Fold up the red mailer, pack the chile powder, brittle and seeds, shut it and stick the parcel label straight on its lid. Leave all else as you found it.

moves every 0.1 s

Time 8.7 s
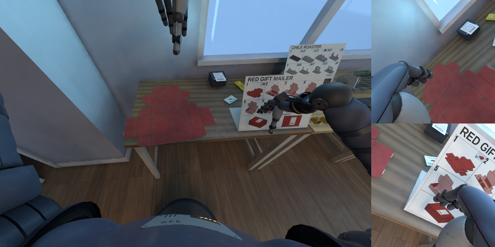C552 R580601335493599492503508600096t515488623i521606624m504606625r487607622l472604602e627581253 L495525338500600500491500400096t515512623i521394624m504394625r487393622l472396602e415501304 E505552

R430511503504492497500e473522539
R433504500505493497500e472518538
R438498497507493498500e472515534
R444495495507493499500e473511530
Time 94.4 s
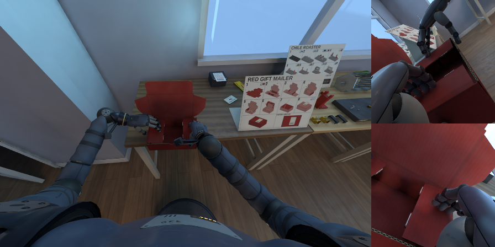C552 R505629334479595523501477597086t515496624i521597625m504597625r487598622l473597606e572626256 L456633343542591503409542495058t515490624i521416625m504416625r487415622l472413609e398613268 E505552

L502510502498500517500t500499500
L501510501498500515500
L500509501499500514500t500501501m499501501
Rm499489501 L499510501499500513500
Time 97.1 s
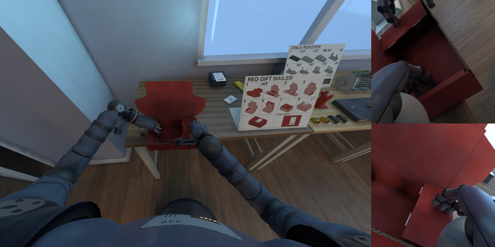C552 R504629334479595523501477597086t515496624i521597625m504597625r488598621l473597606e572626256 L451639342497600500400497494058t515490625i522417625m504417625r487415622l472413609e394607276 E505552

L499498501
Rm498491501 L500498501i499501500
Rr499496501
L500500502
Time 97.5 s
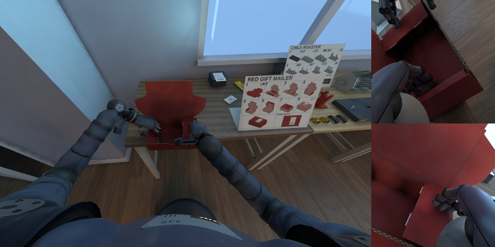C552 R504629334479595523501477597086t515496624i521597625m504597625r488598621l473597606e572626256 L451639342497600500400497494058t515490625i521417625m504417625r487415622l472413609e394607276 E505552

Lm500502500
hold
Li500501501
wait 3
Lm501501501
Li500500499
Rr500495501
Lm500501500
hold
hold
Lm499501499
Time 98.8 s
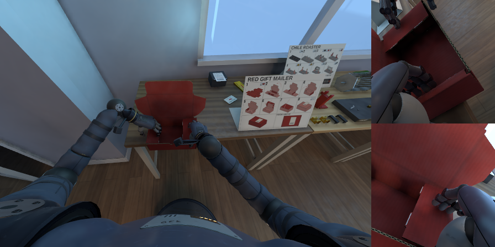C552 R504629334479595523501477597086t515496624i521597625m504597625r487598621l473597606e572626256 L451638342497600500400497494058t515490625i521416625m505416626r487415622l472413609e394607276 E505552

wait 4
Li500500501
hold
hold
Rm499490502
hold
hold
Lm500501501
Li500501500
Li500501499
hold
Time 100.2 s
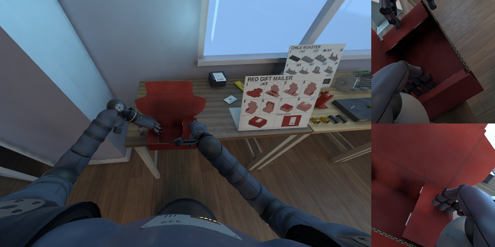C552 R504629334479595523501477597086t515496624i521597625m504598625r488598622l473597606e572626256 L451638342497600500400497494059t515490625i521416625m504416626r487415622l472413609e394607276 E505552

Rm499490501
hold
hold
Lm501502499
hold
hold
Rr500494501
Li500500501
Lm499501500
hold
hold
Li500501500
hold
hold
Rr499495501 Li500501499
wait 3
Rm498491502
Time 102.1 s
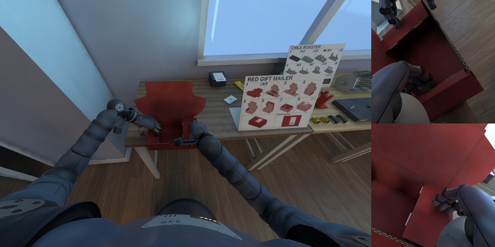C552 R504629334479595523501477597086t515496624i521597625m504598625r487598622l473597606e572626256 L451638342497600500400497494059t515490625i521416625m504416625r487415622l472413609e394607276 E505552

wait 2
L500503502
L500505502
L500506501i499501501m501501501
Rr500494501 L499506501
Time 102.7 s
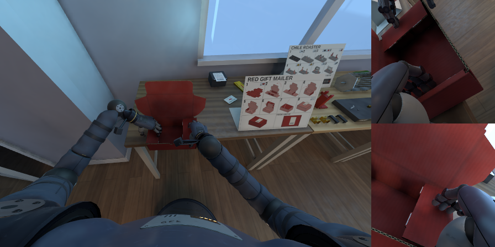C552 R504629334479595523501477597086t515496624i521597625m504598625r487598622l473597606e572626256 L451640342497600500400497494059t515490625i521416625m504416625r487415622l472413609e394607276 E505552

hold
L500503502i500501500
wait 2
Rm499490501 Li501501500m499501500
hold
Li501500500
Lm500501499
Rm499491501 Lm500501499
hold
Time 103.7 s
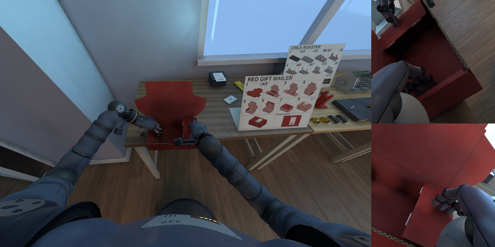C552 R504629334479595523501477597086t515496624i521597625m504597625r488598622l473597606e572626256 L451640342497600500400497494058t515490625i521416626m504416625r487415622l472413609e394607276 E505552

Lt500499500i500499500m500499500r500501500l500501500
Lt502484500r500513500l498511502
Lt502478501i500501500m500501500r497509502l498516502
Lt502479501i500513500m500511501r497508502l499516501
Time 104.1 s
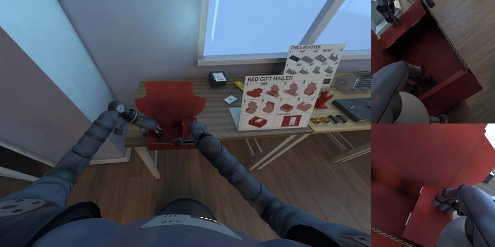C552 R504629334479595523501477597086t515496624i521597625m504597625r488598622l473597606e572626256 L451640342497600500400497494043t517475625i521416626m504416625r486421623l471426611e394607276 E505552

Lt502483500i502508502m499508503r495508502l500515500
Li501508502m499508503r496508502l501515498
Lt501493499i501508501m499508502r498509501l502515498
Lt500489496i500508501m500511500r500509500l502514497
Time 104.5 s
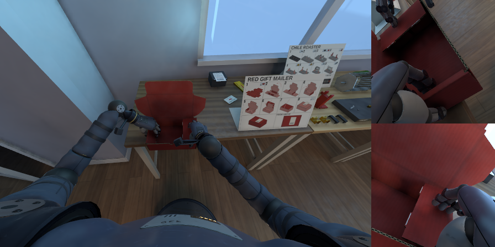C552 R504629334479595523501477597086t515496624i521597625m504597625r488598622l473597606e572626256 L451640342497600500400497495024t518467626i523428628m503427628r481429626l470436611e394607276 E505552

Lt500488496i499509500m500512499l503514497
Lt499486495i499510499m501512498l504513496
Lt499480494i498513498m501513497
Lt498475492i498514497r501503500
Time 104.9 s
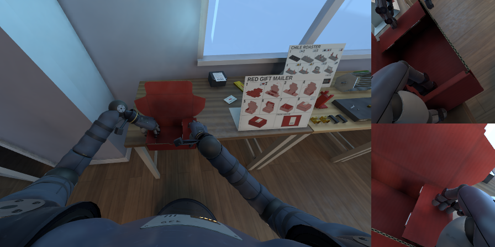C552 R504629334479595523500477597086t515496624i521597625m504597625r488598622l473597606e572626256 L452640342497600500400497495020t517469626i522433628m503433629r482433626l470440610e395607276 E505552

Lt498469489i498515496
Rm498491501r499494502
hold
Lt495488496r500502500
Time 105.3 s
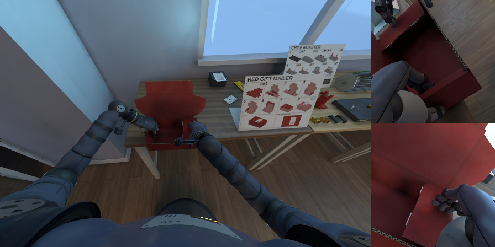C552 R505629334479595523501477597086t515496624i521597625m504598625r487598622l473597606e572626256 L451640342496600500400496495011t516464625i521438627m504437628r482435626l470442609e395607276 E505552

L500500503t495485495i499510497m500506498r500502500
L500499503t494483493
Rr499493501 L499498502t494480492m500505498
Lt494478491i500509497m501506498l505508497
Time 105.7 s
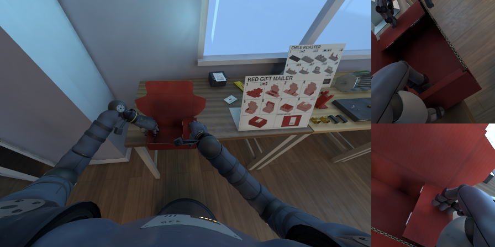C552 R504628334479595523501477597086t515496624i521597625m504598625r487598622l473597606e572626256 L451640342496600500400496495010t514465625i520440626m503439627r482437626l469443609e394607276 E505552

Lt495475490m501507498
hold
Rr500494500
Rm499491502
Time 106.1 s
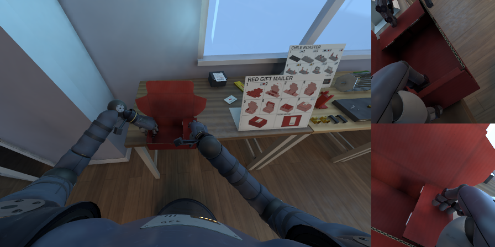C552 R505629334480595523501477597086t515496624i521597625m503597625r487598622l473597606e572626256 L451640342496600500400496495004t513462624i520443626m504442627r482437626l469443609e394607276 E505552

hold
Rm499491502
Lt500498500i501501500r503507498l504503499
L501499504505499500500t503494499i500503499m500505498r505513496l503501500
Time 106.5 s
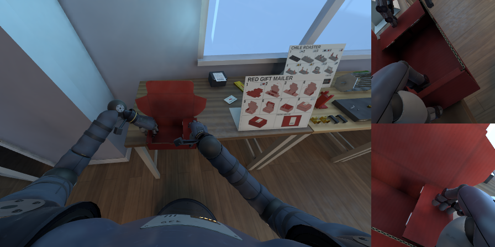C552 R505629334479595523501477597086t515496624i521597625m503597625r487597621l473597606e572626256 L451640342496600501400496494006t514464625i521443626m504442627r484440625l470443609e394607276 E505552

Rr500495501 L501498506513500500500t503491497i500504498
L500497506518500501500t501489496l501500500
Rm500491502 L499497506519500501500i500503499l501501500
L499498507519500501500t499489497i500502500
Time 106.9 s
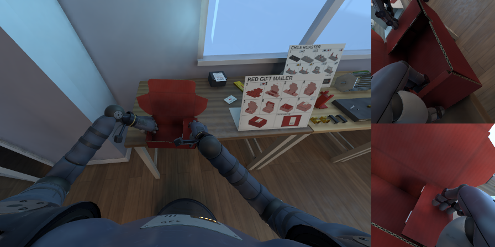C552 R505628334479595523501477597086t515496624i521597625m503598625r487597622l473597606e572626256 L451638345495597526400496494005t515465625i521445625m504443627r486443624l471442610e391607270 E505552

L499498508519500501500l500502500
Rr500496501 L500498507519500501500
L499498507518500501500
Rm500489501 L499499507518500501500i500501500l501504499
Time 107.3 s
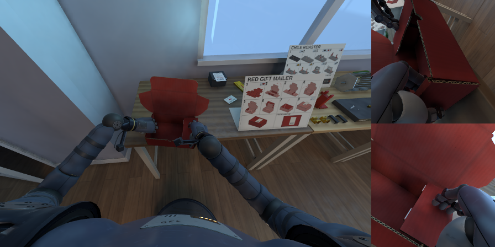C552 R505628334479595523501477597087t515496624i521597625m504599625r487597622l473597606e572626256 L451637348493586550400496494006t515465625i521445625m504443627r486442625l470441610e389608262 E505552

L499501508519500500500e501507477
L499502509519500500500e504508477
Rm500488501 L499503510519500501500
Rm499487501r500497501 L499506510518500501500
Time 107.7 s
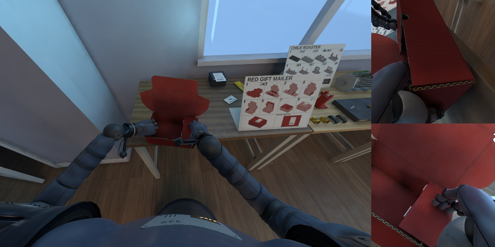C552 R505629334479595523501477597087t515496624i521597625m505600625r488597622l473597606e572626256 L451637352494570571400495495006t515465625i521445625m504443627r486442625l472442610e389611254 E505552

L499511509516499500500t499488496i500500499m501503498l499504499
Rm499486501 L500515507512498500500
Rr498496501 L501517505
Rm498485501 L502519504i500504499m500505498l498504499
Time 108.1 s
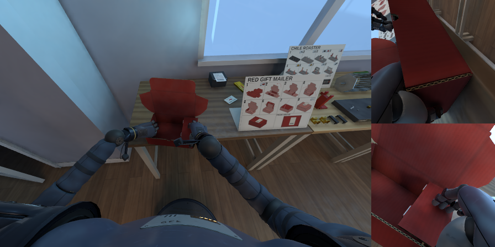C552 R504629335479595523500477597087t515496624i521597625m505600625r489599622l473597606e573626257 L450640354496562579400496498005t514463624i521443625m505441626r486441625l471442610e388611251 E505552

R502515500 L503521504t502491498i499505499m500506498l501504499
Rm498484501 L503520503
Rm499483500 L502519503
Rm499482500r498495500
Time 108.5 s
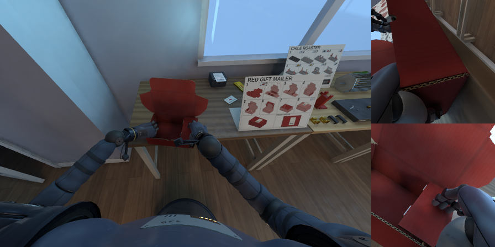C552 R504629335479595523500477597087t515496624i521597625m504600625r488599622l473597606e573626257 L451641354498561579400498499005t513464625i521444625m504442626r486442624l471443610e387610251 E505552

hold
Rm498482500r497494500 Lt503491498r502507497l501503499
Rm498481500 L502513504497495502500t501496499i500501499m500502499r501503499l501501500
L501507505492496501500t500501500i500499500m500499500r500499500l500499500
Rm498481500r498495501 L501497506487497501500t500502500i500498500m500498500r500498500l500498500e509506514
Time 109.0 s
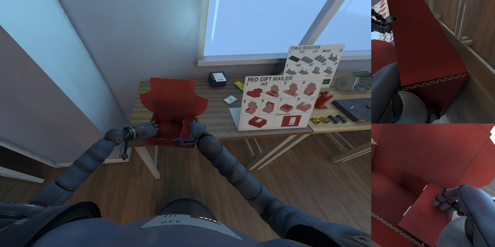C552 R504629335479595523500477597087t515496624i521597625m504599625r487597621l473597606e573626257 L451641354498565576400497500007t512464625i521443625m504442626r486441624l471442610e387609253 E505552

Rm498481500 L501486507483498501500t501503500i500497500m500497500r500497500l500498500
R502515498r498496502 L501480506481499501500t500504500i500496500m500496500r500496500l500498500
Rr498497502 L499478505480501500500t501509499i500491500m500492499r499484500l500490500
L499478504480502500500t501515499i500484500m500486499r501483498l501480498
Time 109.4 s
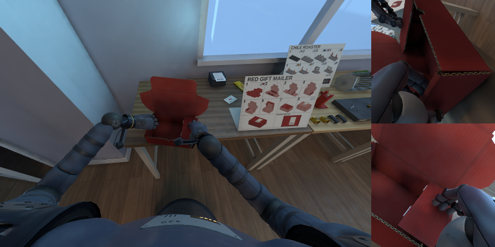C552 R504629334479595523500476597086t515496624i521597625m504597625r487596622l473597606e572626256 L450634355498582557400497502016t513469625i521438625m504437626r486435624l471438610e388607265 E505552

Rr499498501 L500478504480503500500t502522499i500478500m500483499r501480497l502480500
L500478505480503499500t501518500m500484500r502488498l500484499
Rr499498501 L501479505480503499500t501511500m500489500r501493499l501493500
Rm499484501r499499501 L511481502481503500500l500495499
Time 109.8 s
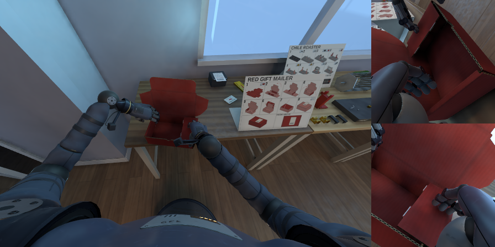C552 R504629334479595523500476597085t515496624i521597625m504596625r487596622l473597606e572626256 L450624355501595531400499507057t514490624i521417625m504418625r488416622l472416609e390601280 E505552

L525484498482502501500
L539489494483501502500l500498500
L549494492485500502500
Rm499485501r499500500 L542511493489500502500
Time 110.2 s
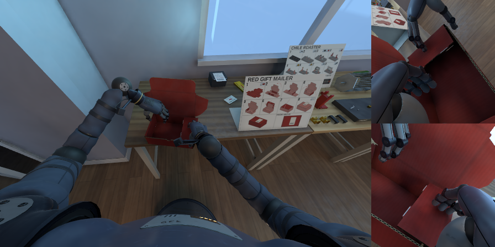C552 R504628334479595523500476597085t515496624i521597625m504596625r487597622l473597606e572626256 L465619351499600507400499509060t515491624i521416625m504416625r488415622l473413609e402599294 E505552

L527532496493500501500
Rm499485501 L513546498496499500500
L504550500
Rr498500500 L500544501
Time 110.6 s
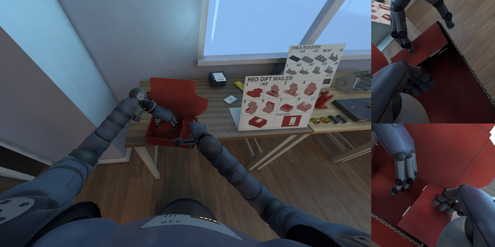C552 R504629334479595523500476597086t515496624i521597625m504596625r488597622l473597606e572626256 L472636349498600500400498509060t515491624i521416625m504416625r488415622l473413609e407604292 E505552

Rm499486501r498501500 L500534502
L501524502
L500517501
L499514501
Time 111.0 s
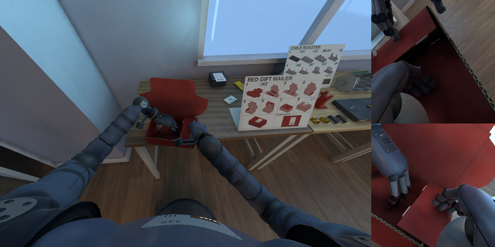C552 R504629335479595523500477597086t515496624i521597625m505597625r486599622l473597606e572626257 L473645350500600501400500509058t515491624i521417625m504417625r488415622l473413609e408607290 E505552

Rr500499500 Li500498501
Rm498485501 Lm499498501
Rr501499500 Li500497501m499497501
Lt500499501i500496501
Rm497485501r501498501 L498514499499499503500
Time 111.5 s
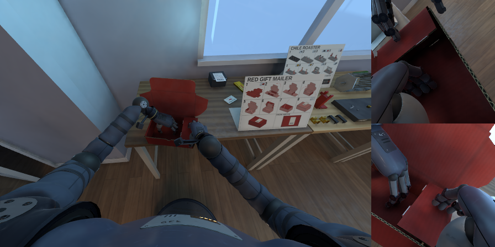C552 R504629335479595523501477597086t515496624i521597625m505598625r486599621l473597606e572626257 L473644350500600501400500509059t515491624i521418625m504417625r488415622l473413609e408607291 E505552

Rr501498501 L498514497499497503500m499497501
L499514494499495502500t501499500i500495500
Rr502498500 L499514491499493502500i501495500m500497501
L499514488499492502500t505499500i501494500
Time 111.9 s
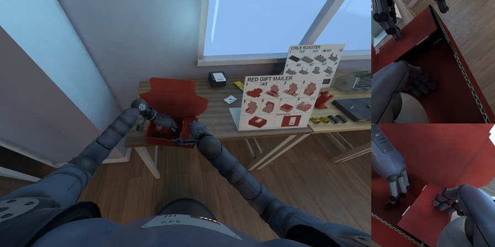C552 R504629334479595523501477597086t515496624i521597625m505597625r486598622l473597606e572626256 L473644349500600502400500501059t511491624i520417625m503416625r488415622l473413609e406608287 E505552

Rm497485500 L500514486498491502500i502494500
L500514485497491502500t507499500
L500514485497492502500t507499501m502499501
Rm496486501r502498501 L500514487498494502500t508499501
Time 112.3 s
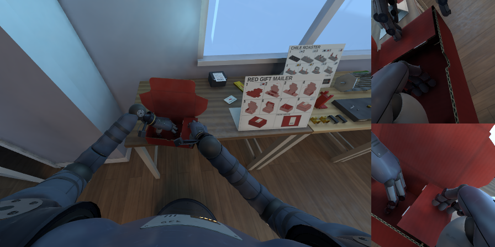C552 R504629335479595523500477597086t515496624i521597625m505597625r487598621l473597606e572626256 L473644344500600502401500487063t511491624i521412625m502414625r488415622l473413609e403610282 E505552

L501514489497495502500t509499501i502500501m503500501
L500514491497497502500t506497500i501501500
Lt504490500i500505500m501502500
Lt502483499i500509500m500504500
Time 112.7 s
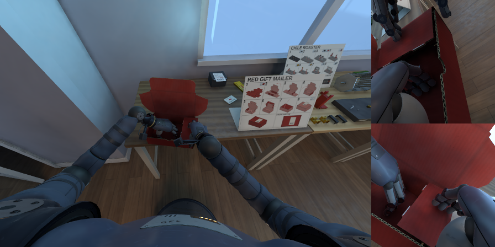C552 R504629335479595523501477597086t515496624i521597625m505597625r487599622l473597606e572626256 L473644342500600502402500482063t513491624i521412625m504414625r488415622l473413609e402611280 E505552

Lt503479498i500512500m500506500
Lt504482498i501510500m500505500
R501512498494502500500m495486500r502497500 Lt503490499
R501508495496504499500 Lt502501500i501507500m500501500
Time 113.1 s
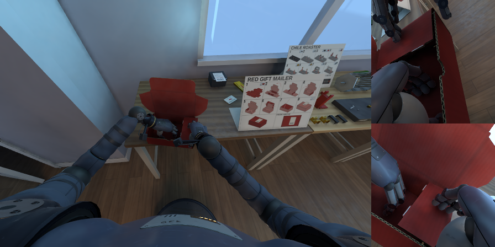C552 R504629334480595523502477597086t515496624i521597625m504598625r489597622l473597606e572626256 L474644342501600502402501483044t515476623i520415625m504418625r488415622l473413609e402611279 E505552

R505502494498501498500r501497500 Lt500507501i501505500m500499500
R511497495499495497500r499500500 L497513497498500503500t500509502i501504501
R510496498499493498500r499502500 Lt500510502i501503501
Rm499495500 Lt500511502m500498501
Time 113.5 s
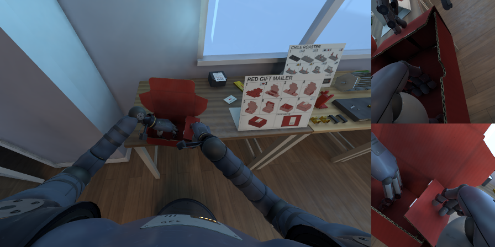C552 R507627332482596523496476597081t515496624i521597625m500586625r487596622l473597606e575625255 L473644342500600501402500482045t515478623i520417625m504418625r488415622l473413609e402611279 E505552

Rm499499501 Li501501500
Rm500502501 Lt500510501i501500500
Rm500504501 Lt500511501
Rt500501500i500498500m502497500r501499500l500498501
